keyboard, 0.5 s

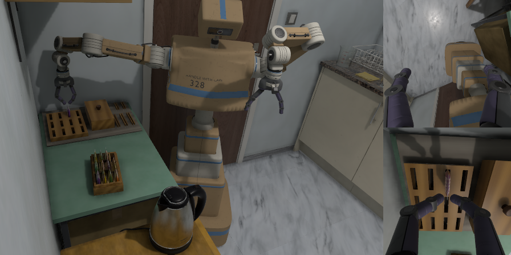R -570 823 1420, 1 100 0, 90 -1 44, 10, tips 0 -14 145, 0 13 146. L 366 599 1116, 0 100 0, -100 0 0, 126, tips 0 75 146, 0 -74 147. Base. Camera 937, 6 54 84, 99 -10 0

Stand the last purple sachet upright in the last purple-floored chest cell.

R> a3 w6 L> s1
